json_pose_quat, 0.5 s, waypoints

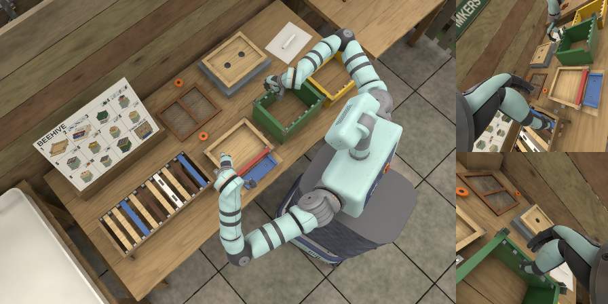R 499 -136 207, -10 5 -99, 97 -22 -11, 30, tips 12 18 104, 18 60 105, 4 61 105. L 426 300 383, 0 0 -100, -70 72 0, 66, tips 13 0 105, 18 -79 105, 4 -78 105. Base. Camera 183 637 1740, 19 -27 -94, -83 -56 -1
{"right": {"position": [0.499, -0.136, 0.207], "rotation": [0.050, -0.781, -0.622, 0.022], "gripper": 0.030, "thumb": [0.012, 0.018, 0.104], "index": [0.018, 0.060, 0.105], "middle": [0.004, 0.061, 0.105]}, "left": {"position": [0.426, 0.300, 0.383], "rotation": [0.002, -0.376, 0.927, 0.001], "gripper": 0.066, "thumb": [0.013, 0.000, 0.105], "index": [0.018, -0.079, 0.105], "middle": [0.004, -0.078, 0.105]}, "base": [0.000, 0.000, 0.000]}

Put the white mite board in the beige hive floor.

{"right": {"position": [0.556, -0.322, 0.206], "rotation": [0.026, -0.760, -0.650, 0.011]}, "left": {"rotation": [0.002, -0.376, 0.926, 0.002]}}
